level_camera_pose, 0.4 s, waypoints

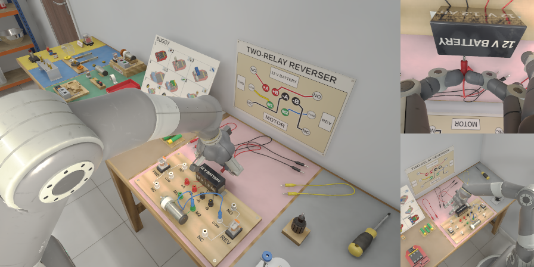R 59 638 566, 25 94 23, -68 0 74, 1, tips 0 -18 158, 30 95 176, 0 6 160, -30 95 176. Base. Camera 1553, -2 66 75, 100 3 0
R515659392525594523432500574001t500500500i500500500m500500500r500500500 B500500500

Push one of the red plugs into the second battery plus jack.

R511655388518597517432500574000t500504498i500501500m500492495
